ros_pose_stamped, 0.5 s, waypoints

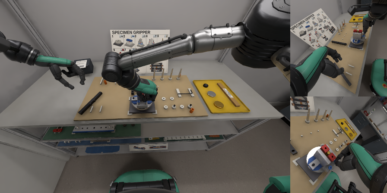R 432 -24 120, 0 0 -100, 33 -94 0, 0, tips 15 40 124, 17 51 125, 6 44 68, -10 41 61, -21 40 55. L 480 273 181, -25 -24 -94, -70 71 0, 26, tips 15 -26 124, 24 -67 126, 6 -68 125, -10 -40 66, -21 -39 59. Base. Head -3 40. Camera 146 -4 457, 67 -4 -74, -5 -100 1
right_pose: {position: {x: 0.4322, y: -0.0245, z: 0.1199}, orientation: {x: 0.986, y: 0.168, z: -0.002, w: 0.000}}
right_gripper: {position: 0.0000}
right_thumb: {thumb_x: 0.0146, thumb_y: 0.0403, thumb_z: 0.1236}
right_index: {index_x: 0.0174, index_y: 0.0514, index_z: 0.1254}
right_middle: {middle_x: 0.0063, middle_y: 0.0438, middle_z: 0.0680}
right_ring: {ring_x: -0.0099, ring_y: 0.0408, ring_z: 0.0605}
right_little: {little_x: -0.0213, little_y: 0.0403, little_z: 0.0546}
left_pose: {position: {x: 0.4796, y: 0.2727, z: 0.1814}, orientation: {x: 0.373, y: -0.911, z: 0.066, w: 0.163}}
left_gripper: {position: 0.0263}
left_thumb: {thumb_x: 0.0152, thumb_y: -0.0260, thumb_z: 0.1244}
left_index: {index_x: 0.0241, index_y: -0.0670, index_z: 0.1258}
left_middle: {middle_x: 0.0064, middle_y: -0.0675, middle_z: 0.1252}
left_ring: {ring_x: -0.0095, ring_y: -0.0399, ring_z: 0.0656}
left_little: {little_x: -0.0211, little_y: -0.0386, little_z: 0.0590}
base: {forward: 0.0000, left: 0.0000, turn_left: 0.000}
head: {pan: -0.052, tilt: 0.696}

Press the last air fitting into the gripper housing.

right_pose: {position: {x: 0.4325, y: -0.0246, z: 0.1077}, orientation: {x: 0.986, y: 0.168, z: -0.002, w: 0.000}}
right_gripper: {position: 0.0004}
right_thumb: {thumb_x: 0.0197, thumb_y: 0.0745, thumb_z: 0.1057}
right_index: {index_x: 0.0241, index_y: 0.0167, index_z: 0.1046}
right_middle: {middle_x: 0.0063, middle_y: 0.0438, middle_z: 0.0654}
right_ring: {ring_x: -0.0099, ring_y: 0.0418, ring_z: 0.0580}
right_little: {little_x: -0.0213, little_y: 0.0413, little_z: 0.0531}
left_pose: {position: {x: 0.4797, y: 0.2726, z: 0.1814}, orientation: {x: 0.373, y: -0.911, z: 0.066, w: 0.163}}
left_gripper: {position: 0.0261}
left_thumb: {thumb_x: 0.0151, thumb_y: -0.0263, thumb_z: 0.1244}
left_ring: {ring_x: -0.0096, ring_y: -0.0398, ring_z: 0.0656}
left_little: {little_x: -0.0209, little_y: -0.0387, little_z: 0.0586}
base: {forward: -0.0002, left: 0.0000, turn_left: 0.000}
